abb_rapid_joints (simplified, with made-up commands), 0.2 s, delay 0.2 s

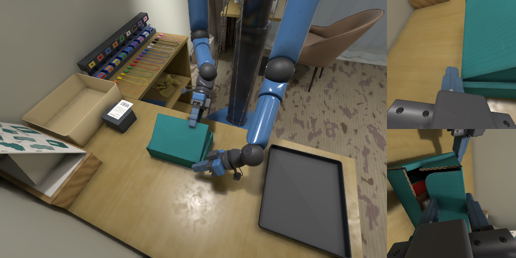R joints -38 -4 102 -30 -47 -55, 522 30 952, 83 19 -53, 52 12 85, 51. L joints 8 26 51 62 -65 -121, 659 123 891, 43 -74 -52, -88 -21 -43, 0. Torso joints 763. Base. Camera 873 312 1543, -45 -37 -81, -55 83 -8
T_ROB_R: MoveAbsJ [-38.2,-4.4,102.5,-29.7,-47.0,-54.8], v10, fine, tool0;
T_ROB_R: g_MoveTo 50.7;
T_ROB_L: MoveAbsJ [8.5,25.6,50.9,61.6,-64.9,-121.0], v10, fine, tool0;
T_ROB_L: g_MoveTo 0.0;
Set_torso [763.4];
Set_base [0.0,0.0,0.0];

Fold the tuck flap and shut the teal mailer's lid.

T_ROB_R: MoveAbsJ [-39.0,-6.1,97.9,-37.8,-39.0,-46.1], v200, fine, tool0;
T_ROB_R: g_MoveTo 49.8;
T_ROB_L: MoveAbsJ [8.4,25.5,50.5,61.7,-64.7,-121.1], v20, fine, tool0;
